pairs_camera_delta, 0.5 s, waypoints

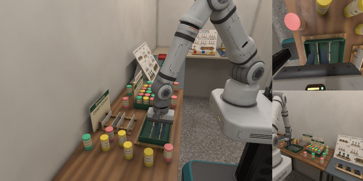R 110 195 752, 4 89 45, -96 -9 26, 20. Base. Camera 569, -4 -89 -45

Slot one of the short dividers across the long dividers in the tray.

position x=-64 y=-58 z=+26 rotation rx=+0.0 ry=+0.0 rz=+0.0 | base forward=+0 left=+0 turn_left=+0.0
